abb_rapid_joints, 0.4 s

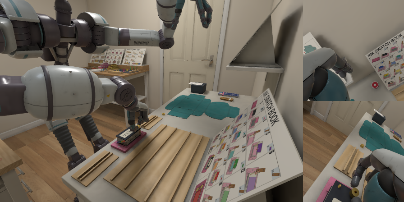R joints 93 44 -95 116 82 -45 -21, 527 9 48, -1 0 -100, 0 100 0, 7, tips 19 39 133, 33 77 135, 9 56 86. L joints 103 53 -46 118 68 -105 51, 660 240 496, 0 0 -100, -100 0 0, 119, tips 22 14 152, 30 -130 154, 6 -130 154. Torso joints 483. Base. Camera 906 -455 412, -51 78 -36, 84 54 -2
T_ROB_R: MoveAbsJ [92.8,43.7,-95.1,116.3,81.7,-44.6,-21.0], vmax, fine, tool0;
T_ROB_R: g_MoveTo 7.4;
T_ROB_R: Set_thumb [18.7,38.5,132.9];
T_ROB_R: Set_index [32.8,76.9,135.0];
T_ROB_R: Set_middle [8.7,55.7,86.2];
T_ROB_L: MoveAbsJ [102.5,52.5,-45.6,117.6,67.8,-105.1,51.3], vmax, fine, tool0;
T_ROB_L: g_MoveTo 119.0;
T_ROB_L: Set_thumb [21.5,13.6,151.9];
T_ROB_L: Set_index [29.9,-129.7,153.6];
T_ROB_L: Set_middle [5.8,-130.2,154.5];
Set_torso [483.0];
Set_base [0.0,0.0,0.0];

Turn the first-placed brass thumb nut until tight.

T_ROB_R: g_MoveTo 0.0;
T_ROB_R: Set_thumb [16.6,50.2,131.4];
T_ROB_R: Set_index [35.0,65.4,132.4];
T_ROB_R: Set_middle [8.7,55.8,85.6];
Set_base [0.1,0.1,0.0];
